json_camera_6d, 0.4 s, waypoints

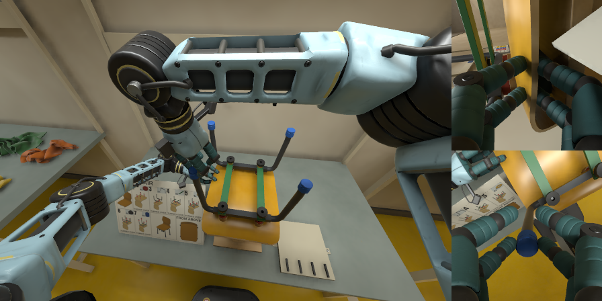R -64 31 362, 13 59 80, 79 43 -45, 15, tips 19 -16 131, 19 16 131, -19 19 131, -19 -19 132. L -46 109 639, 96 27 -3, -15 62 77, 1, tips 18 10 130, 19 -7 130, -19 -6 130, -19 11 131. Base. Camera 1502, 0 -72 -70
{"right": {"position": [-0.064, 0.031, 0.362], "rotation": [0.605, -0.684, 0.407, 0.785, 0.430, -0.446], "gripper": 0.015, "thumb": [0.019, -0.016, 0.131], "index": [0.019, 0.016, 0.131], "middle": [-0.019, 0.019, 0.131], "ring": [-0.019, -0.019, 0.132]}, "left": {"position": [-0.046, 0.109, 0.639], "rotation": [-0.223, 0.734, -0.641, -0.150, 0.624, 0.767], "gripper": 0.001, "thumb": [0.018, 0.010, 0.130], "index": [0.019, -0.007, 0.130], "middle": [-0.019, -0.006, 0.130], "ring": [-0.019, 0.011, 0.131]}, "base": [0.000, 0.000, 0.000]}

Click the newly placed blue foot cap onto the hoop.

{"right": {"position": [-0.064, 0.027, 0.358], "rotation": [0.605, -0.684, 0.407, 0.785, 0.430, -0.446], "gripper": 0.000, "thumb": [0.019, -0.009, 0.128], "index": [0.019, 0.007, 0.127], "middle": [-0.019, 0.006, 0.126], "ring": [-0.019, -0.007, 0.126]}, "left": {"position": [-0.046, 0.109, 0.639], "rotation": [-0.223, 0.734, -0.641, -0.157, 0.622, 0.767], "gripper": 0.000, "thumb": [0.018, -0.015, 0.114], "index": [0.019, 0.028, 0.104], "middle": [-0.019, 0.029, 0.103], "ring": [-0.019, -0.028, 0.100]}, "base": [0.000, 0.000, 0.000]}
